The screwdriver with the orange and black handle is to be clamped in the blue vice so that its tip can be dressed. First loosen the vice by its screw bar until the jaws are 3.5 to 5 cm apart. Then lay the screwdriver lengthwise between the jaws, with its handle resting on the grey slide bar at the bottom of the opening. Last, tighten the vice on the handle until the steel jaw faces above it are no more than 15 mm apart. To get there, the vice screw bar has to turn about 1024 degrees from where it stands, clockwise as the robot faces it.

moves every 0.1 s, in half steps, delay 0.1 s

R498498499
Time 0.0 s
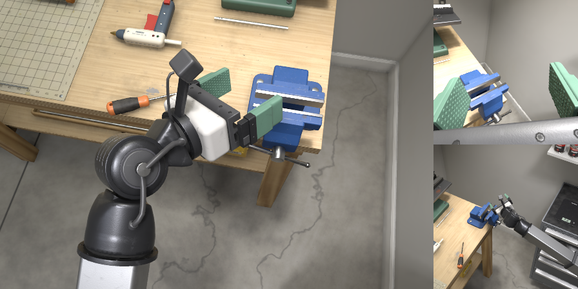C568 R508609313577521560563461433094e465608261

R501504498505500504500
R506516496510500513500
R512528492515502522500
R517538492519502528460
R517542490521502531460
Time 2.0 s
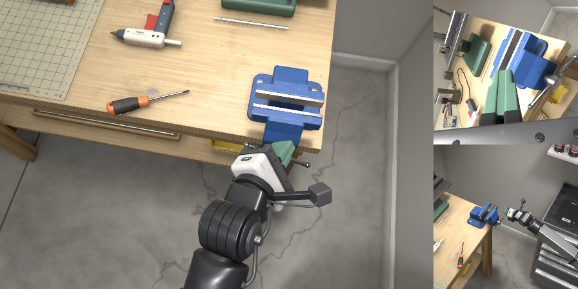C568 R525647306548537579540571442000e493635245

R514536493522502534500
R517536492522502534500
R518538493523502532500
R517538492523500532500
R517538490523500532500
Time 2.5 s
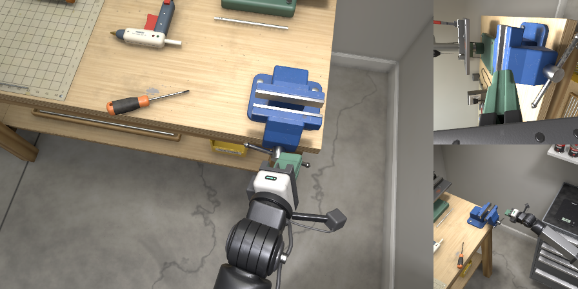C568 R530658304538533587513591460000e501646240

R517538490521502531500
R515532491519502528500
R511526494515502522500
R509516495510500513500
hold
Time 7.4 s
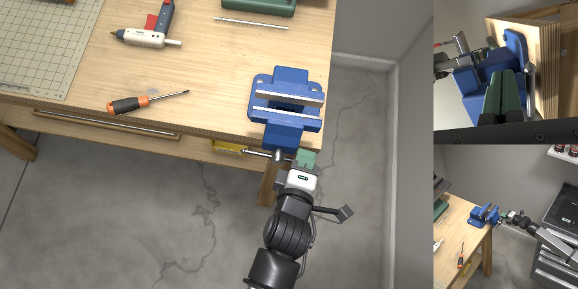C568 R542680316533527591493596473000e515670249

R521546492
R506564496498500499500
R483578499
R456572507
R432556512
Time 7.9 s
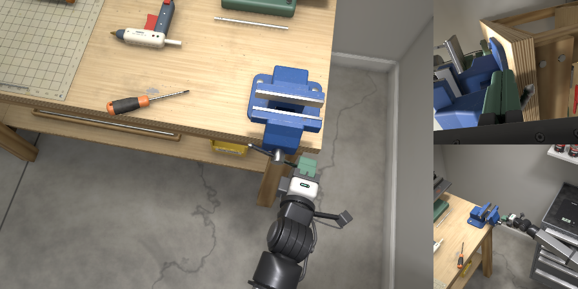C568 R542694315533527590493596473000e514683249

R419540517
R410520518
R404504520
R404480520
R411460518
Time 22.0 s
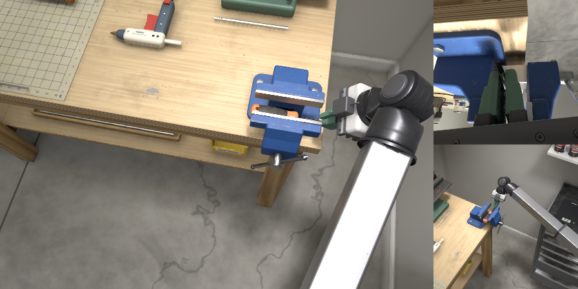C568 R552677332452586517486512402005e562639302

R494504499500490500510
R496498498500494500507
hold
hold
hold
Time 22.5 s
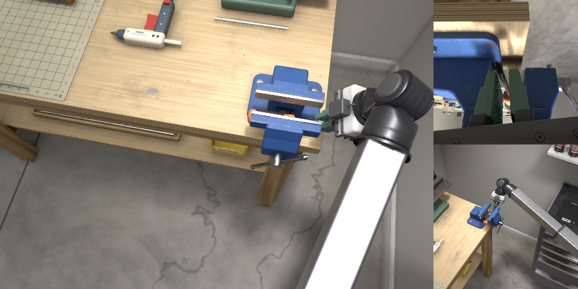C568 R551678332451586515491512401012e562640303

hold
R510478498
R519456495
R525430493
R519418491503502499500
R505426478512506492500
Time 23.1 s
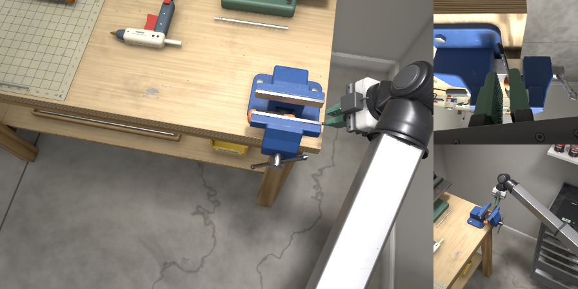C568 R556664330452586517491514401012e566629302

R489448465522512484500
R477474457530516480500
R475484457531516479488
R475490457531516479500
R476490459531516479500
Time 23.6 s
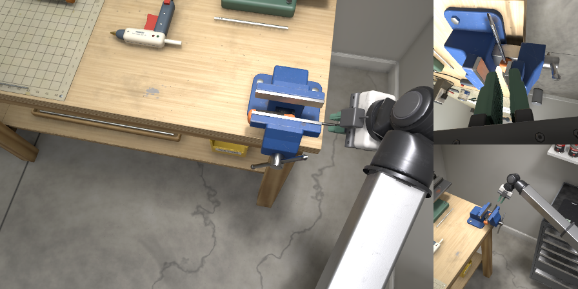C568 R551659321469586541483538409000e554623280

R476492459530518480500
R475492461530518480500
R475494463531516479500
R473496467531516479500
R471498470531516479500
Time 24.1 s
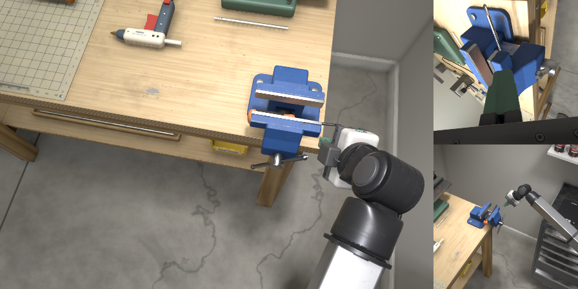C568 R546658311491574566480564426000e538628258

R470502474533516479500
R468506479533516479500
R468510484531516479500
R466512488530518480500
R465514491530518480500
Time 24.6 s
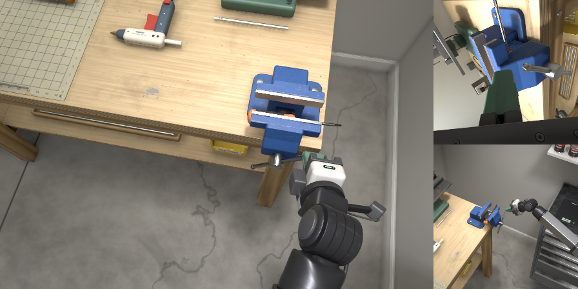C568 R538661306514553584485585449000e520640243

R462518497531516479500
R465520500528516480500
R470518500524512484500
R473512501518508488500
R487506501509504493500
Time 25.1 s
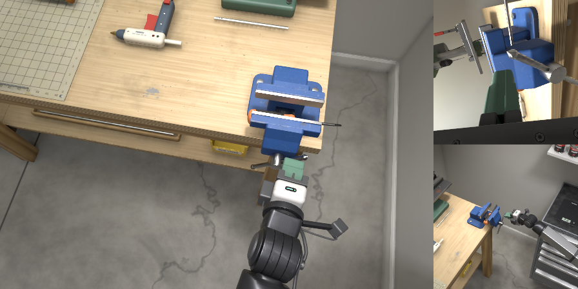C568 R530666306531530591493595471000e505655239

R493498501503502497500
hold
hold
R479508517
R458518536
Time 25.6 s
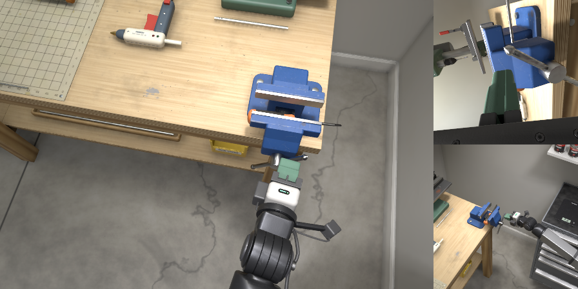C568 R529667307532528591494596473000e503657240

R438524554
R430526557
R426536546
R431548529
R448564515
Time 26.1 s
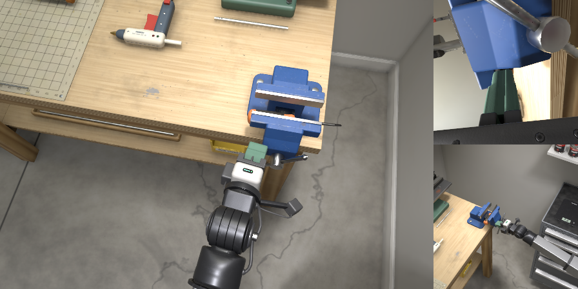C568 R512676319532528591494596473000e488665251

R471578507
R498582499
R523580492
R549566488
R565554487
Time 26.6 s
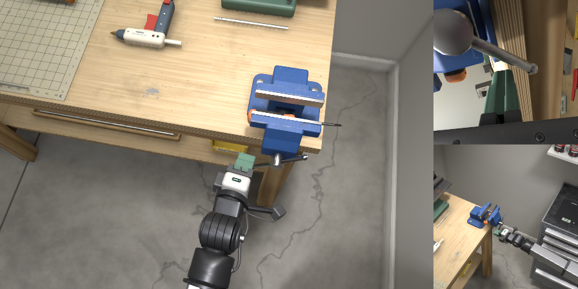C568 R515697318532527591494596473000e490683251

R581536483
R589522482
R591498481
R591480481
R584458482
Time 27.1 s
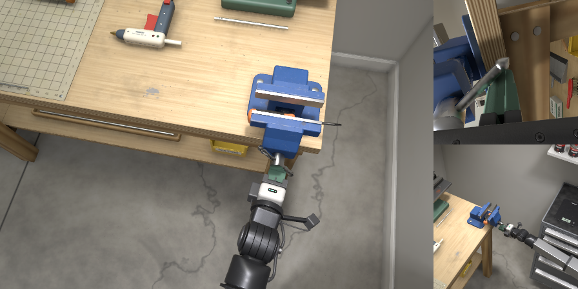C568 R534700314531528591494596473000e509686247

R572440485
R550424489
R538414493
R500408504
R476408511
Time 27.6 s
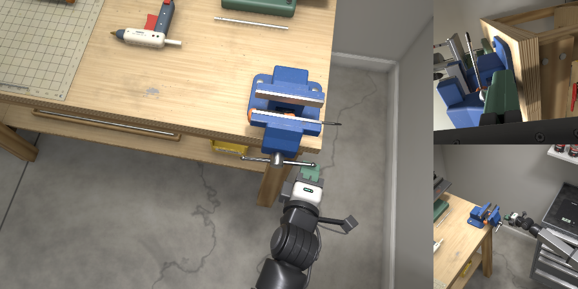C568 R545682312531528591495596472000e518671245

R448420519
R430434522
R415456526
R408474526
R407492527
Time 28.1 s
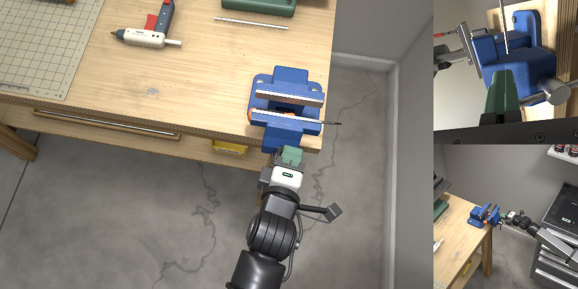C568 R529670316532528591495596472000e503660249

R406510525
R412536521
R426554516
R442568512
R467580505
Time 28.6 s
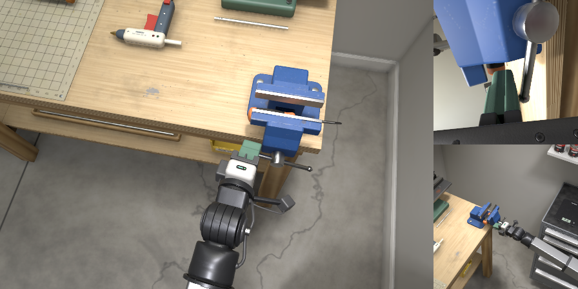C568 R510680321532527591494596473000e487669253

R500586500
R525584493
R551570487
R568556484
R582534481
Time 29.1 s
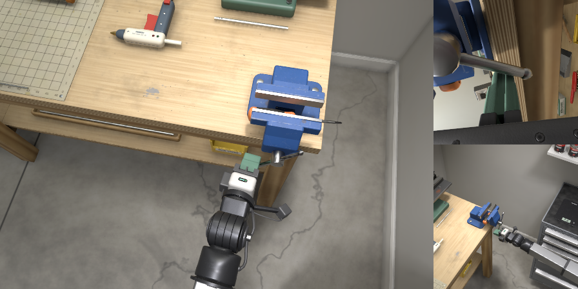C568 R518698319532527591495596473000e494686251

R588518479
R592496479
R591478481
R584456482
R569438486
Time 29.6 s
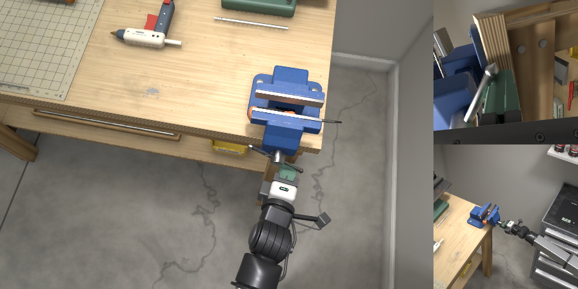C568 R540695315531528591494596473000e513684248

R548422490
R535412495
R498406506
R470410509
R442424514
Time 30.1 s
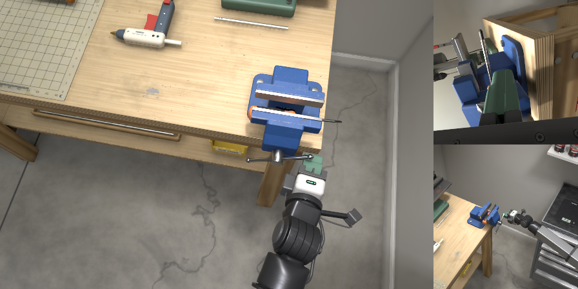C568 R543677314532528591494596472000e517666248

R425440518
R412464521
R408480521
R405498522
R406518520
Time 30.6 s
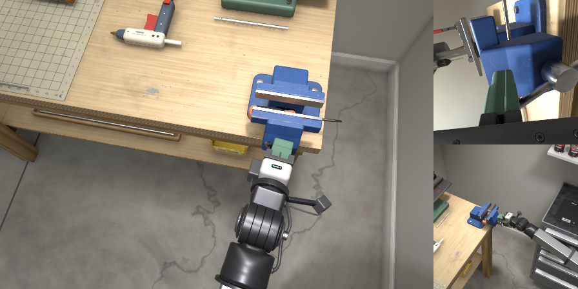C568 R521670320532528591494596473000e499659252

R419542517
R433558514
R445570511
R479584504500500500500
R507586499
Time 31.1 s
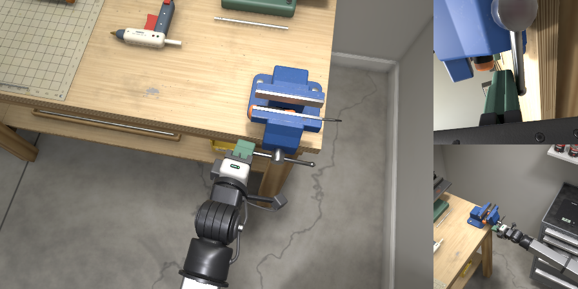C568 R510687322532527591495596473000e486674254

R532584492
R556568487
R573554483
R585532480
R592516479
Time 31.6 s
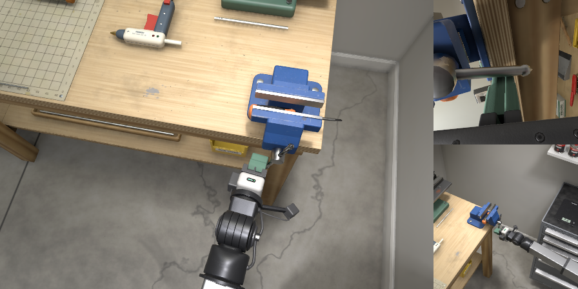C568 R523700320532527591495596473000e498687252

R594494480
R591476481
R580452482
R565434487
R545422491
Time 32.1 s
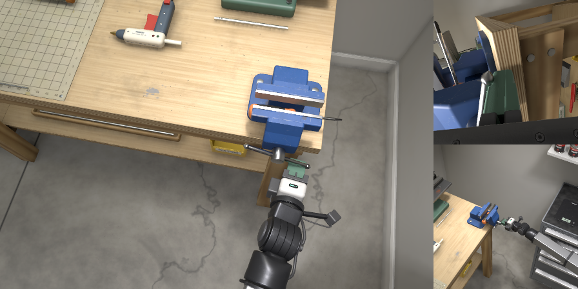C568 R544691315532528591495596472000e516680249

R528412497
R491406505
R463412510
R437430514
R422446519
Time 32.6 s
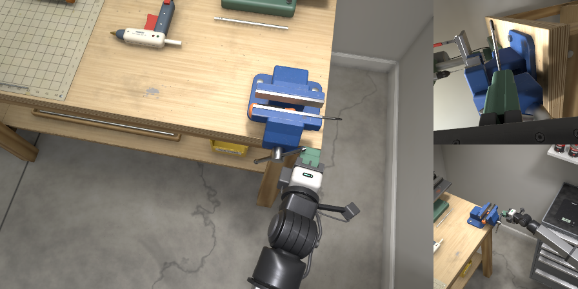C568 R540673317532528591494596472000e514662250

R412468521
R408484521
R406504520
R409522519
R420546518
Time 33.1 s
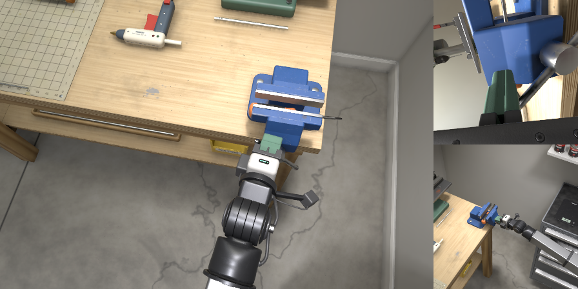C568 R519672322533528590495596472000e494661254

R433558514
R448562510
R476558505
R490536502
R496514500
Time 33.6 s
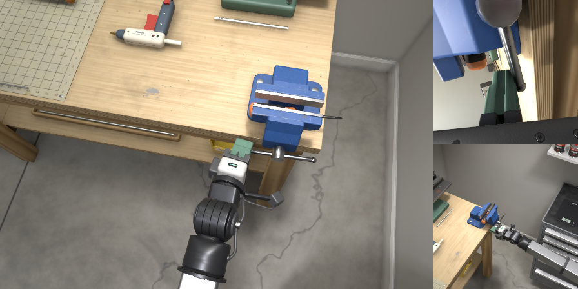C568 R509685324532527591494596473000e485674256

hold
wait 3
R501498498
hold
R501498498
R501496498
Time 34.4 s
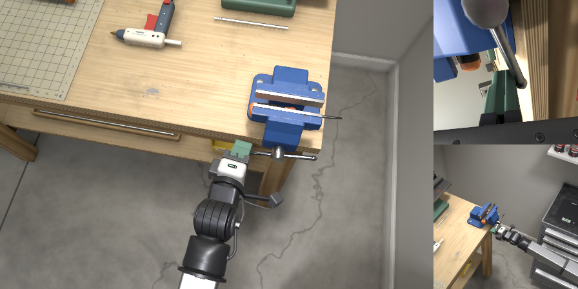C568 R509686324532528591494596473000e486674256

hold
R501502498
R505524498
R517548496
R538564493
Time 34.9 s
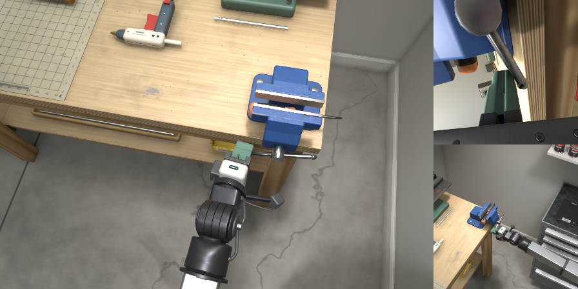C568 R511690324532527591495596473000e487678256

R556564487
R573552483
R582534481
R589514480
R591494481
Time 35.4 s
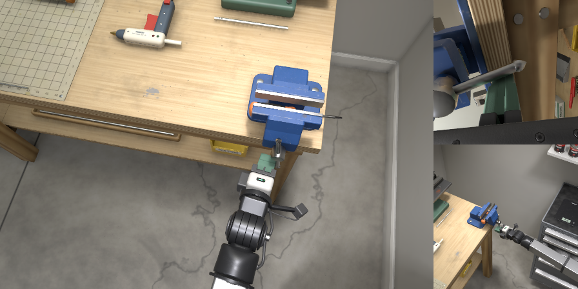C568 R531701320532528591495596473000e503687253

R589474482
R579454484
R562434488
R550424491
R515410500
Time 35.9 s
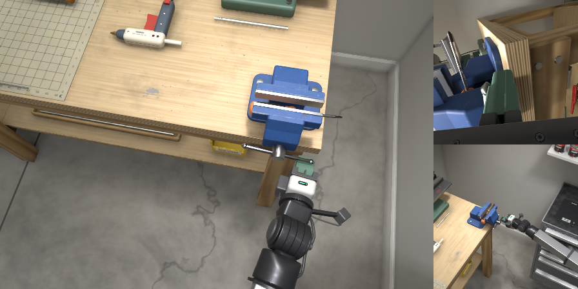C568 R546687316532528591495596472000e519677249

R492406508
R461414514
R442426518
R422444523
R412464527
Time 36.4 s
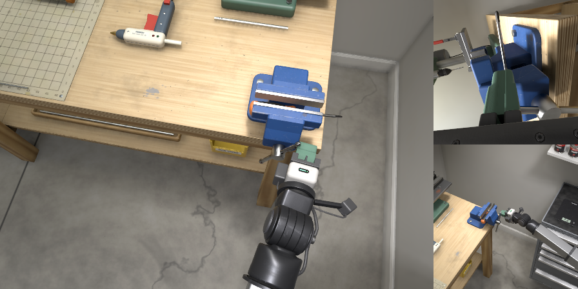C568 R535671319532528590495596472000e511661251

R406484527
R403496528
R406522525
R417542521
R435562513
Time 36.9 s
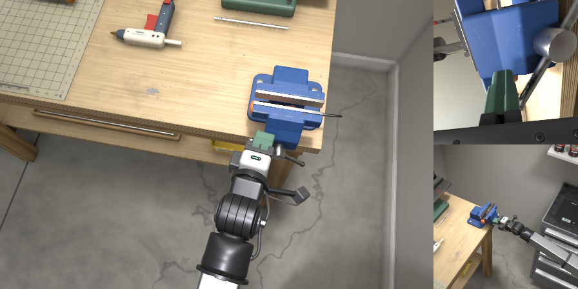C568 R517675324533528590495596472000e492664256

R447572512
R483584504
R510586498
R537580490
R557566485
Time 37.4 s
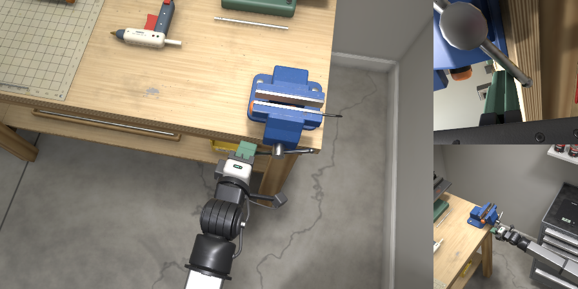C568 R514694325532527591495596473000e490682257

R573548482
R582530481
R580514482
R570500485
R556490487
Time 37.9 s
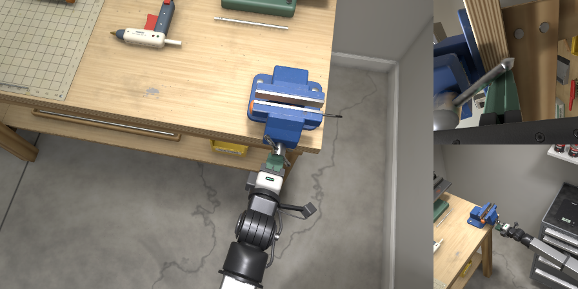C568 R532701321532528591494596473000e507688254

R542484490
R532482492
R527480494
R527480494
R528480495
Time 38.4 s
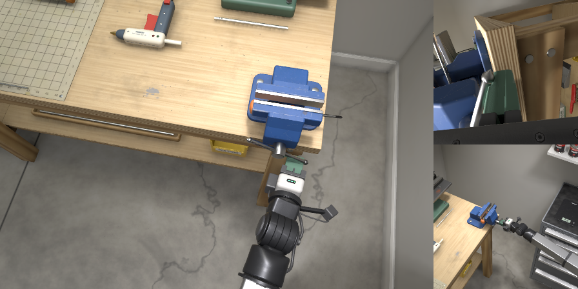C568 R540697319532527591495596473000e514684252

R529480493
R519474495
R516472498
R513470499
R513468501
